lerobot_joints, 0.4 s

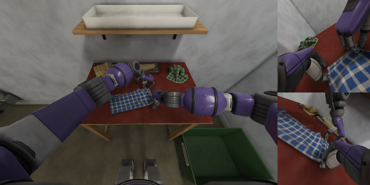R joints 68 47 -98 112 17 -55 76, 411 -109 18, 0 0 -100, 96 26 0, 4, tips 14 39 126, 21 58 126, 4 56 127, -13 47 122. L joints 69 -1 -65 33 84 -51 -58, 547 -70 16, 0 0 -100, -26 97 0, 23, tips 16 -27 124, 21 -66 125, 4 -65 125, -13 -67 122. Torso joints 523. Base. Head 0 54. Camera 96 0 569, 58 0 -81, 0 -100 0
{"right_j1.pos": 68.0, "right_j2.pos": 46.5, "right_j3.pos": -97.8, "right_j4.pos": 111.8, "right_j5.pos": 16.6, "right_j6.pos": -55.2, "right_j7.pos": 75.9, "right_grip.pos": 4, "right_thumb_x.pos": 14.4, "right_thumb_y.pos": 38.7, "right_thumb_z.pos": 125.8, "right_index_x.pos": 21.4, "right_index_y.pos": 58.1, "right_index_z.pos": 126.1, "right_middle_x.pos": 3.9, "right_middle_y.pos": 56.5, "right_middle_z.pos": 126.8, "right_ring_x.pos": -12.7, "right_ring_y.pos": 47.2, "right_ring_z.pos": 121.8, "left_j1.pos": 69.0, "left_j2.pos": -1.1, "left_j3.pos": -64.9, "left_j4.pos": 32.9, "left_j5.pos": 83.8, "left_j6.pos": -51.2, "left_j7.pos": -58.3, "left_grip.pos": 24, "left_thumb_x.pos": 15.8, "left_thumb_y.pos": -27.2, "left_thumb_z.pos": 124.3, "left_index_x.pos": 20.7, "left_index_y.pos": -65.6, "left_index_z.pos": 125.4, "left_middle_x.pos": 4.1, "left_middle_y.pos": -65.3, "left_middle_z.pos": 124.9, "left_ring_x.pos": -12.5, "left_ring_y.pos": -66.5, "left_ring_z.pos": 121.5, "t1.pos": 522.6, "forward.pos": 0.0, "left.pos": 0.0, "turn_left.pos": 0.0, "pan.pos": -0.1, "tilt.pos": 54.3}

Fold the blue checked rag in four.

{"right_j1.pos": 68.0, "right_j2.pos": 46.5, "right_j3.pos": -97.9, "right_j4.pos": 111.6, "right_j5.pos": 16.8, "right_j6.pos": -55.2, "right_j7.pos": 75.9, "right_grip.pos": 0, "right_thumb_x.pos": 17.3, "right_thumb_y.pos": 64.2, "right_thumb_z.pos": 114.5, "right_index_x.pos": 20.4, "right_index_y.pos": 43.5, "right_index_z.pos": 120.5, "right_middle_x.pos": 4.8, "right_middle_y.pos": 45.7, "right_middle_z.pos": 122.3, "right_ring_x.pos": -12.7, "right_ring_y.pos": 47.6, "right_ring_z.pos": 121.8, "left_j1.pos": 69.0, "left_j2.pos": -1.1, "left_j3.pos": -64.8, "left_j4.pos": 32.7, "left_j5.pos": 83.8, "left_j6.pos": -51.2, "left_j7.pos": -58.6, "left_grip.pos": 26, "left_thumb_x.pos": 12.8, "left_thumb_y.pos": -24.7, "left_thumb_z.pos": 124.2, "left_index_x.pos": 20.7, "left_index_y.pos": -66.1, "left_index_z.pos": 124.9, "left_middle_x.pos": 4.1, "left_middle_y.pos": -66.4, "left_middle_z.pos": 124.8, "left_ring_x.pos": -12.5, "left_ring_y.pos": -67.3, "left_ring_z.pos": 121.5, "t1.pos": 522.3, "forward.pos": 0.1, "left.pos": 0.1, "turn_left.pos": 0.0, "pan.pos": -0.1, "tilt.pos": 54.3}
